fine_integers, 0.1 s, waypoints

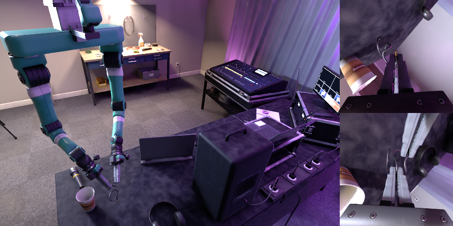R 328 -100 130, 52 30 -80, 63 50 60, 4. L 323 -47 127, 75 -50 -43, 66 46 60, 5. Base. Camera 1018 -356 1007, -60 61 -52, 70 71 2
32791,-10033,13030,12087,23968,7488,380,32259,-4721,12747,12390,15939,866,550,0,0,0

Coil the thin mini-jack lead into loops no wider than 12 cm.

32867,-10031,12985,9494,24728,6826,0,32178,-4576,12753,12415,15814,864,2450,0,0,0
